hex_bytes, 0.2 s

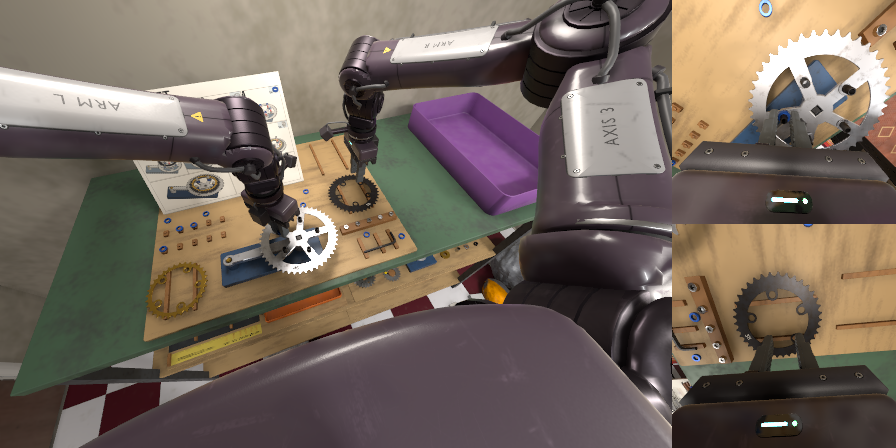R 60 453 486, 0 100 0, -32 0 95, 30. L -135 455 295, 0 100 0, 86 0 -51, 17. Base. Camera 1387, 0 83 56, 100 0 0

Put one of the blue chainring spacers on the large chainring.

800800800800800800B937F77F7805800800800B64800800800
